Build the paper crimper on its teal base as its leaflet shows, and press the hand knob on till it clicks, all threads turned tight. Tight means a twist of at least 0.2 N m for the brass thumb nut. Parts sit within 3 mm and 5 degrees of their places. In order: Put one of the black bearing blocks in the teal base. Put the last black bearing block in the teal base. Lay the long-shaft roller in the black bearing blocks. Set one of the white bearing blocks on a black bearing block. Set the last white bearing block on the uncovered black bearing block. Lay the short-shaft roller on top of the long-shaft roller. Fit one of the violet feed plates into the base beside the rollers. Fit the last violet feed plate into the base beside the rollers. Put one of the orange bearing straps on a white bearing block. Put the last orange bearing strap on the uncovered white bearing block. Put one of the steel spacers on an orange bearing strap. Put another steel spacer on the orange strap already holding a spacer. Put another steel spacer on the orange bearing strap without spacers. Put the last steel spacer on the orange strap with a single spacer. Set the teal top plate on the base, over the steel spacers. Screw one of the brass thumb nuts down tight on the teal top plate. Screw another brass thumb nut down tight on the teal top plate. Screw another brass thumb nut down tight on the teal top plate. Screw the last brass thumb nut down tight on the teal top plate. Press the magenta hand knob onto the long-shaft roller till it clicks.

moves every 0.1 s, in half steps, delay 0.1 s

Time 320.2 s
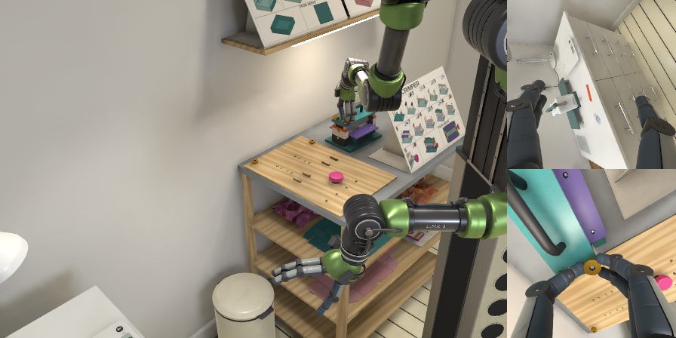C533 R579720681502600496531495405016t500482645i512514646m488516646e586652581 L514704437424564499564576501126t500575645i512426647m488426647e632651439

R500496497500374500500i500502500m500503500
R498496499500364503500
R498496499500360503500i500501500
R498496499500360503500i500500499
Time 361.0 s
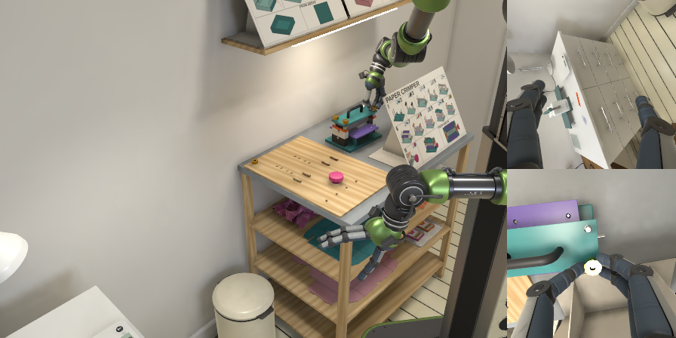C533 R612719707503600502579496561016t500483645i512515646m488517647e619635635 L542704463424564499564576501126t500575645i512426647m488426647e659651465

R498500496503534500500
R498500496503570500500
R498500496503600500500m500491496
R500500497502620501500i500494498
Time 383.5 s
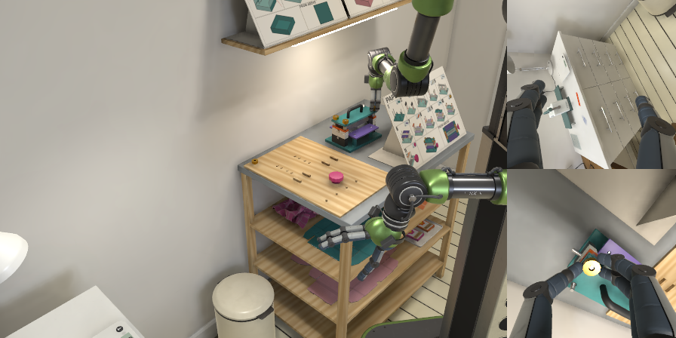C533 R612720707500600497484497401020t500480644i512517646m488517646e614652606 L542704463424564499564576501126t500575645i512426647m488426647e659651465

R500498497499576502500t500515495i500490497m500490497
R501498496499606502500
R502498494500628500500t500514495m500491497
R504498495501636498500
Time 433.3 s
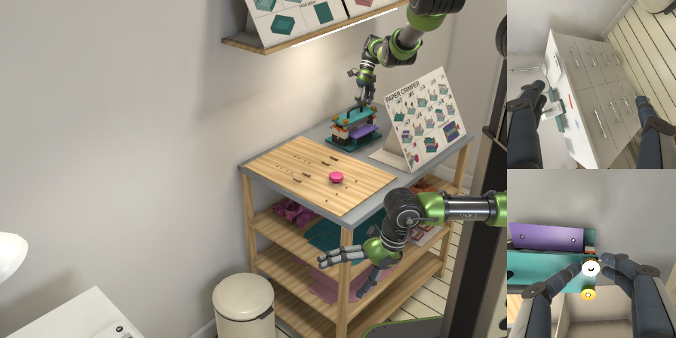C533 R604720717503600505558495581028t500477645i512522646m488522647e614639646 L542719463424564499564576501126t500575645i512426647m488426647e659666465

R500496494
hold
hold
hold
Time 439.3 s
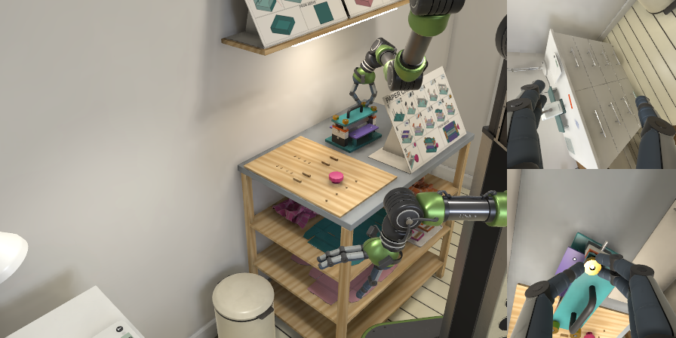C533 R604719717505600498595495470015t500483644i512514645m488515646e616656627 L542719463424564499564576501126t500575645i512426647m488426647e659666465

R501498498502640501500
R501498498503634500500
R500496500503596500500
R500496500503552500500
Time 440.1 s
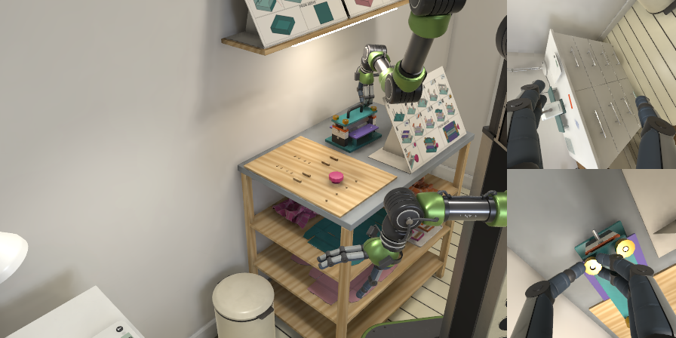C533 R604719718500600496523496403014t500483644i512515646m488515646e613662616 L542719463424564499564576501126t500575645i512426647m488426647e659666465

R498496499500484500500t500506498i500495498m500494498
R500496497500464500500t500499500i500499500m500499500
R498498496498426499500t500498500i500501500m500501500
R498498496498394499500t500497500i500502500m500503500
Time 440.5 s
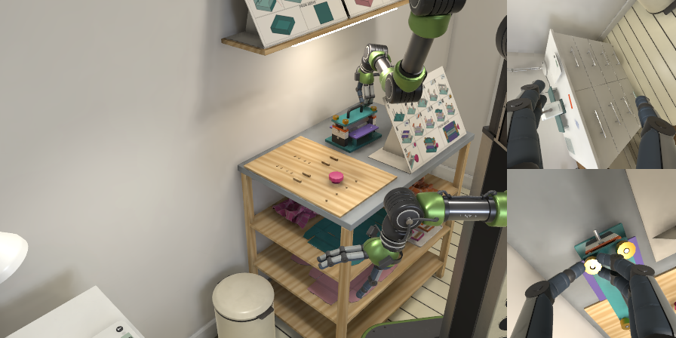C533 R604719718501600496534496406017t500482644i512516646m488516646e613662617 L542719463424564499564576501126t500575645i512426647m488426647e659666465

R498498496500370500500t500498500i500503500m500504500
R500498497502360501500m500503500
R500498497502358504500t500499500
R500496497500356503500i500502500m500502500
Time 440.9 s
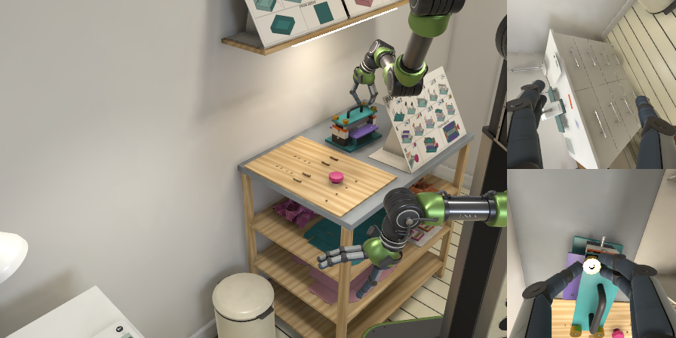C533 R604719717505600498588495452022t500480644i512519646m488519646e615659622 L542719463424564499564576501126t500575645i512426647m488426647e659666465

R500496497500356503500i500502500m500502500
R498496496499356502500t500499501i500502500m500503500
R500496494499358502500t500498501i500502500
R500496494499358502500
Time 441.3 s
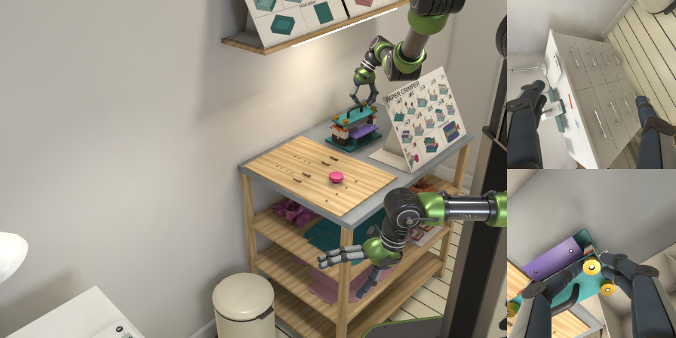C533 R604719717505600502594495533026t500478645i512521646m488521646e616650635 L542719463424564499564576501126t500575645i512426647m488426647e659666465

R502496494499358502500
R502496494497364500500
R500494494497402500500
hold
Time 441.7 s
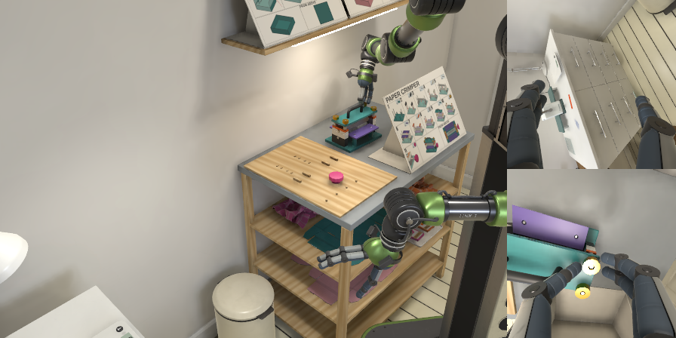C533 R604719717502600505550495586028t500477645i512522646m488522646e614639646 L542719463424564499564576501126t500575645i512426647m488426647e659666465

hold
R501498496
hold
hold
R501498498500504500500t500504500i500496500m500496500
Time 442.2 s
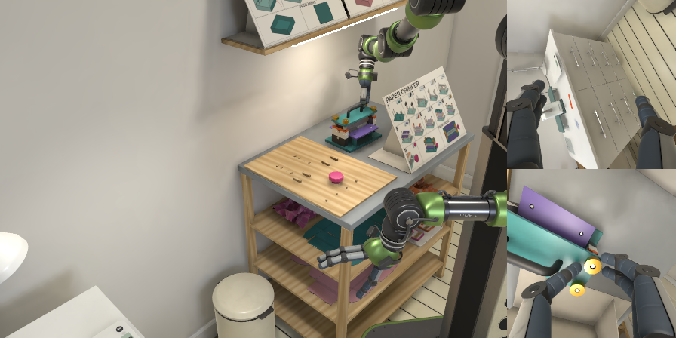C533 R604719717501600504529496596028t500477645i512522646m488522646e612635649 L542719463424564499564576501126t500575645i512426647m488426647e659666465

R500498497500508500500
R500498497500520500500t500504500i500496500m500496500
R500498497500536500500t500504500i500496500m500496500
R501498498500570500500t500504499
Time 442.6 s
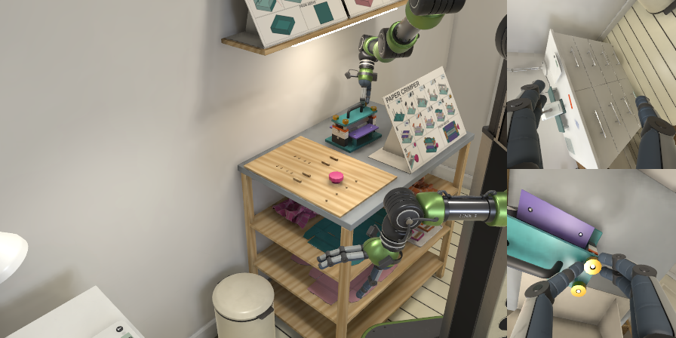C533 R604719717501600504533496594021t500481645i512518646m488519646e612635649 L542719463424564499564576501126t500575645i512426647m488426647e659666465

R501498498500604500500t500509497i500494498m500493498
R500498500500628500500t500514494i500490496m500490496
R500498500500638500500t500514494i500490496m500490496
R500498500500640503500t500514495i500490497
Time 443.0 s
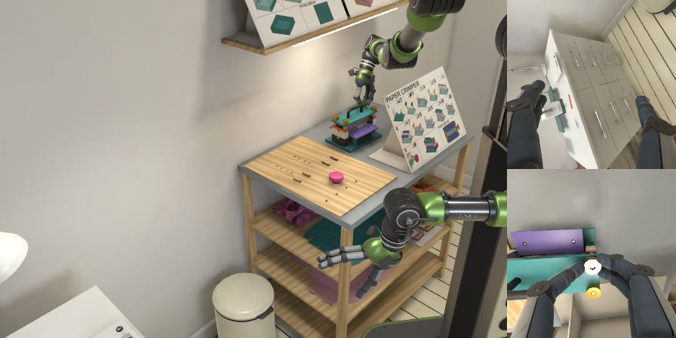C533 R604719717504600502581495558015t500483645i512515646m488515646e615643643 L542719463424565499565576501126t500575645i512426647m488426647e659666465

R501498498502642501500t500514495m500490497
R501498498502642501500
R501498498502642501500t500514494i500490496
R503498500502642501500
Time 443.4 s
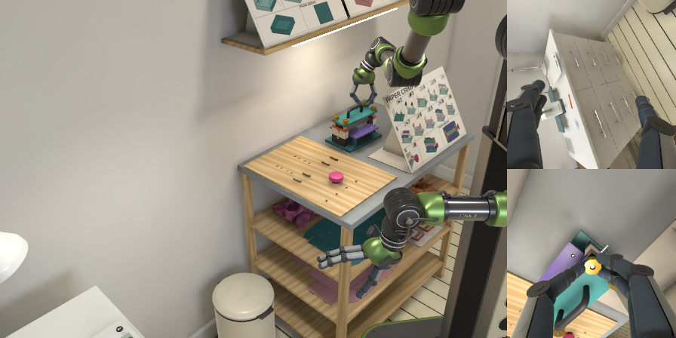C533 R604719717505600498598495481014t500484645i512515646m488515646e616654630 L542719463424564499564576501126t500575645i512426647m488426647e659666465

R503498500502642501500t500513495i500491497m500492497
R504498498503642500500t500512495i500492497
R504498498503636500500
R501498498504596498500m500493497
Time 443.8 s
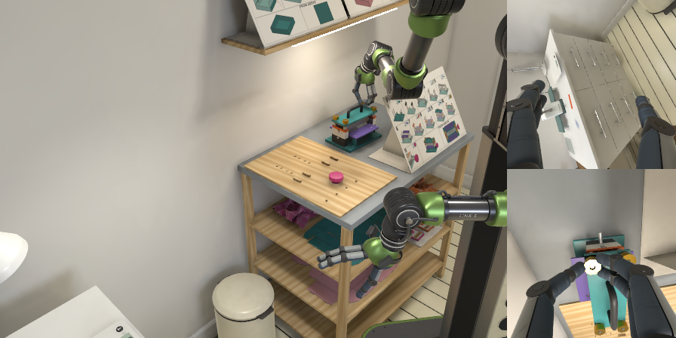C533 R604719717502600495561494421014t500483645i512515646m488515646e614660620 L542719463424564499564576501126t500575645i512426647m488426647e659666465

R501496498504552498500
hold
R501498498501506498500t500514495i500491497m500491497
hold
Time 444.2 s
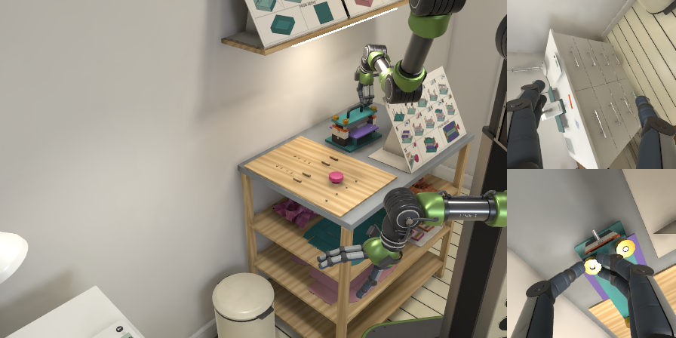C533 R604719718500600496523496403015t500483644i512515646m488515646e613662616 L542719463424564499564576501126t500575645i512426647m488426647e659666465

hold
hold
R500496497500484500500t500507497i500495498m500495498
R500496497500464500500t500499500i500499500m500499500
R501498496500428500500t500498500i500501500m500502500
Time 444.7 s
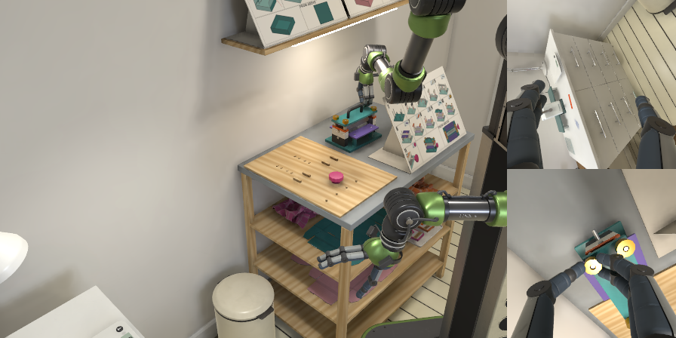C533 R604719718501600496523496403014t500484644i512515646m488515646e613662617 L542719463424564499564576501126t500575645i512426647m488426647e659666465

R500498494500394500500t500498500i500503500m500503500
R498498496502372501500t500497500i500504500m500504500
R500498497502360501500
R500496497500358503500
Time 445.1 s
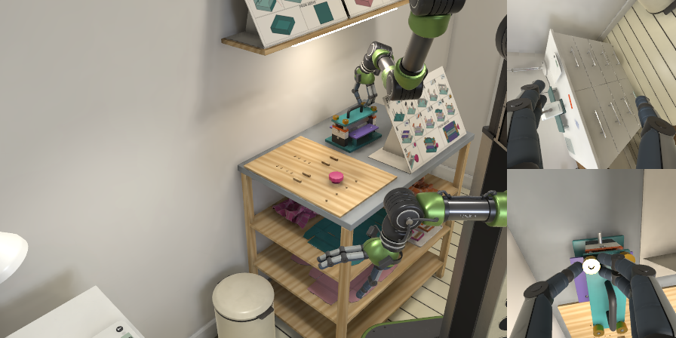C533 R604719717504600496569495428022t500479645i512518646m488518646e615660620 L542719463424564499564576501126t500575645i512426647m488426647e659666465

R500496500500356503500i500502500m500502500
R498496499500356503500t500499500i500502500m500502500
R500496497500356503500
R501496496500358503500t500499500m500502500
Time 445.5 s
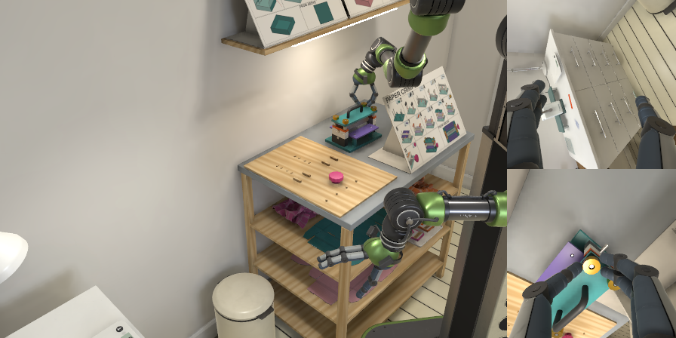C533 R604720717505600500600495502025t500478645i512521646m488520646e616653631 L542719463424564499564576501126t500575645i512426647m488426647e659666465

R501494496499358502500i500501500
R501496496499358502500t500499500
R500494494497366500500
R500496494497404500500
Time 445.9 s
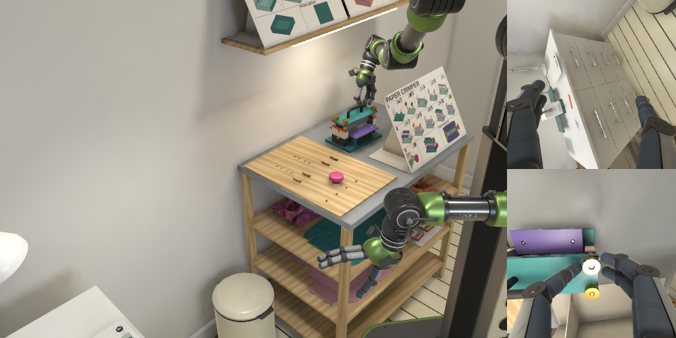C533 R604720717503600504573495568027t500478645i512522646m488522646e615641644 L542719463424564499564576501126t500575645i512426647m488426647e659666465

R500496494497446500500
R501496496
hold
hold
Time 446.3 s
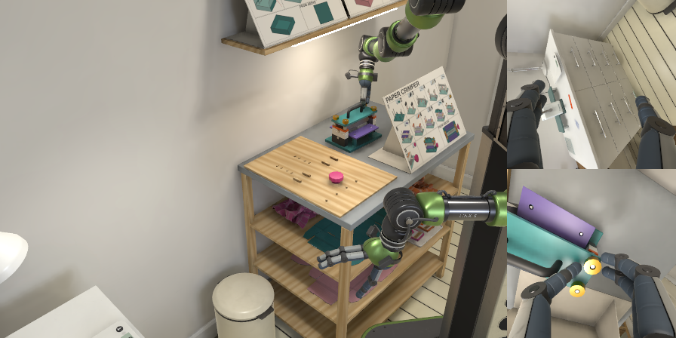C533 R604719717500600504529496596028t500477645i512522646m488522646e612634650 L542719463424564499564576501126t500575645i512426647m488426647e659666465

hold
R500498497501504498500t500504500i500496500m500496500
R500498497501510498500
R500498497500522500500i500496500
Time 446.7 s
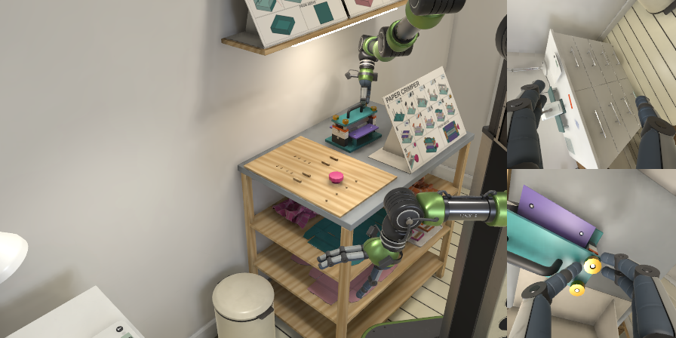C533 R604719717501600504529496596027t500477645i512522646m488522646e612634650 L542719463424564499564576501126t500575645i512426647m488426647e659666465

R500496497500536500500t500504500i500496500m500496500
R501498498500570500500t500501500i500499500m500499500
R500498497500604500500t500507498i500495499m500495499
R500498500500628500500t500511496i500491497m500492497
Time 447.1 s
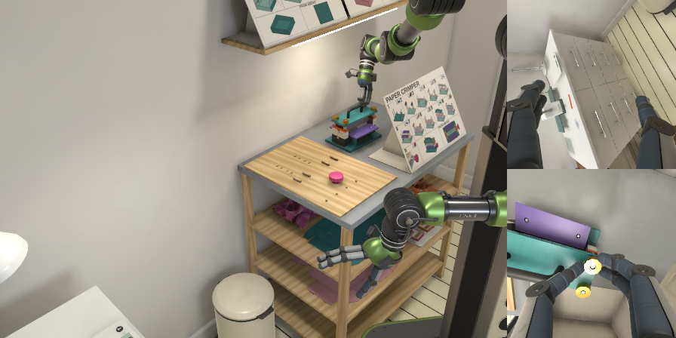C533 R604719717503600504554496584019t500482645i512517647m488518646e613637647 L542719463424564499564576501126t500575645i512426647m488426647e659666465

R498498499502638501500t500515494i500489496m500489496
R500498500502640501500i500489496
R500498500500642503500i500488496m500490497
R501498498500642503500
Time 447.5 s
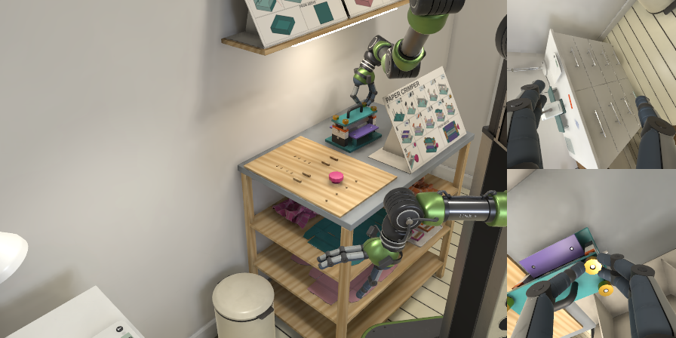C533 R604719717505600501597495522015t500483644i512516646m488515645e616649636 L542719463424564499564576501126t500575645i512426647m488426647e659666465

R501498498502642501500
R503498500502642501500
R503498500503642500500
R504498498503642500500
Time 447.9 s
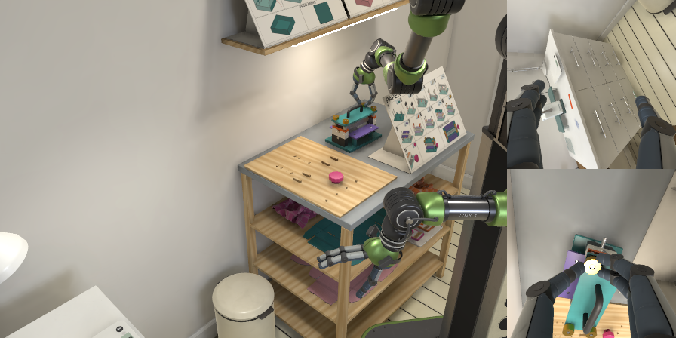C533 R604719717504600496582495443015t500483644i512515646m488515646e616658624 L542719463424564499564576501126t500575645i512426647m488426647e659666465

R504498498503636500500
R501498498504596498500
R501496498504552498500
hold
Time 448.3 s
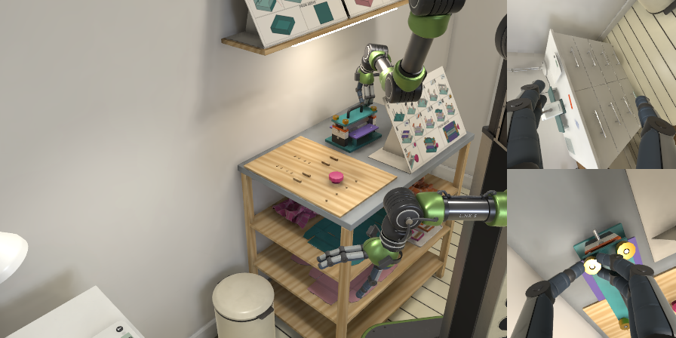C533 R604719717500600495528495404015t500483644i512515646m488514646e613662617 L542719463424564499564576501126t500575645i512426647m488426647e659666465

R501498498501506498500
hold
Rt500512496i500492497m500494498
Rt500509497i500494498m500496499
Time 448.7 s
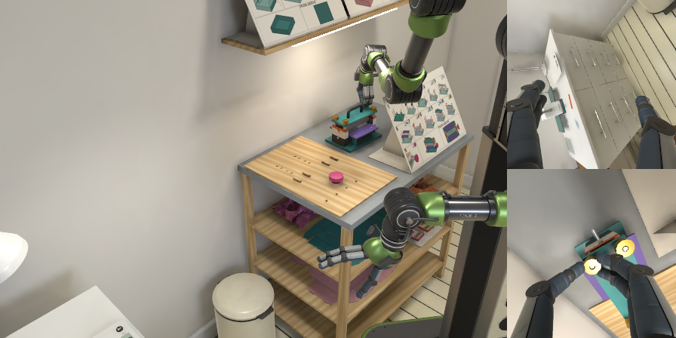C533 R604719717501600496523496403015t500483644i512515646m488514646e613662616 L542719463424564499564576501126t500575645i512426647m488426647e659666465

R501496498500492500500t500505499i500497499m500498499
R500496497500478500500t500500499i500499500m500499500
R500496497500448500500t500499500i500501500m500501500
R500498497500410500500t500497500i500502500m500502500
R500498497500380500500t500497500i500503500m500504500
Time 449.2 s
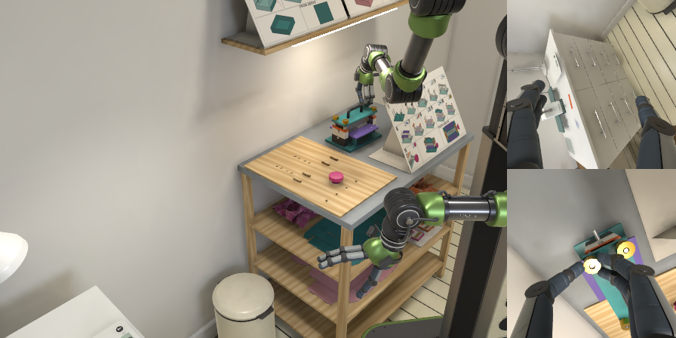C533 R604719717501600496534496406018t500481645i512517647m488515646e613662617 L542719463424564499564576501126t500575645i512426647m488426647e659666465

R500498497502364501500
R500496497503358503500
R500496497502358504500
R500496497500358503500i500502500m500502500
